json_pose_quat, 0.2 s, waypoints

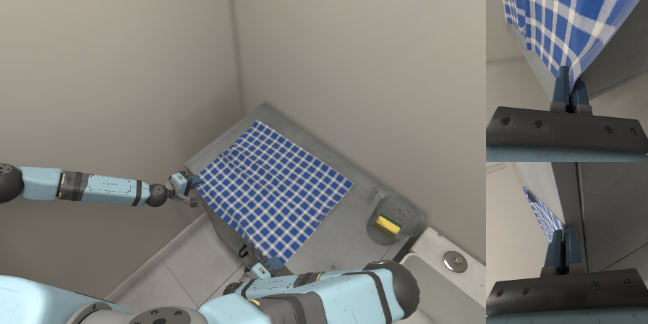R 299 -424 909, 64 -64 -44, -31 31 -90, 4. L 593 -138 908, 60 -60 -53, -37 38 -85, 2. Camera 78 -403 1839, 54 9 -84, 4 -100 -8
{"right": {"position": [0.299, -0.424, 0.909], "rotation": [0.204, -0.322, 0.784, -0.490], "gripper": 0.004}, "left": {"position": [0.593, -0.138, 0.908], "rotation": [0.187, -0.334, 0.808, -0.447], "gripper": 0.002}}

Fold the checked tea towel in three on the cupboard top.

{"right": {"rotation": [0.203, -0.323, 0.785, -0.488], "gripper": 0.036}, "left": {"position": [0.593, -0.138, 0.907], "rotation": [0.186, -0.335, 0.809, -0.447], "gripper": 0.000}}
